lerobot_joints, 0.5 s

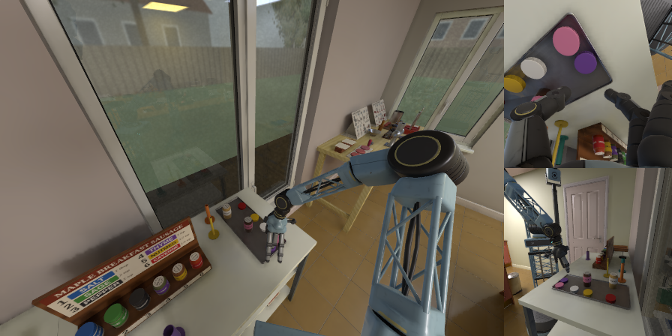R joints 24 48 52 122 -44 33 -138, 555 218 115, -9 22 -97, -97 -24 4, 60, tips 0 -43 176, 30 125 157, 0 41 178, -30 124 157. Torso joints 706. Base. Camera 27 218 929, 81 14 -57, 17 -99 0
{"j1.pos": 24.5, "j2.pos": 48.2, "j3.pos": 51.7, "j4.pos": 121.8, "j5.pos": -44.2, "j6.pos": 33.2, "j7.pos": -137.9, "grip.pos": 40, "thumb_x.pos": 0.0, "thumb_y.pos": -42.7, "thumb_z.pos": 175.7, "index_x.pos": 30.3, "index_y.pos": 124.5, "index_z.pos": 157.2, "middle_x.pos": 0.0, "middle_y.pos": 40.8, "middle_z.pos": 178.3, "ring_x.pos": -30.3, "ring_y.pos": 124.5, "ring_z.pos": 157.0, "t1.pos": 706.3, "forward.pos": 0.0, "left.pos": 0.0, "turn_left.pos": 0.0}

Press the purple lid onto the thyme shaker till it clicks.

{"j1.pos": 22.5, "j2.pos": 52.3, "j3.pos": 46.5, "j4.pos": 120.1, "j5.pos": -48.4, "j6.pos": 30.5, "j7.pos": -137.9, "grip.pos": 39, "thumb_x.pos": 0.0, "thumb_y.pos": -42.6, "thumb_z.pos": 175.8, "index_x.pos": 30.3, "index_y.pos": 124.0, "index_z.pos": 157.2, "middle_x.pos": 0.0, "middle_y.pos": 40.7, "middle_z.pos": 178.4, "ring_x.pos": -30.3, "ring_y.pos": 124.5, "ring_z.pos": 157.8, "t1.pos": 706.4, "forward.pos": 0.3, "left.pos": 0.0, "turn_left.pos": 0.0}
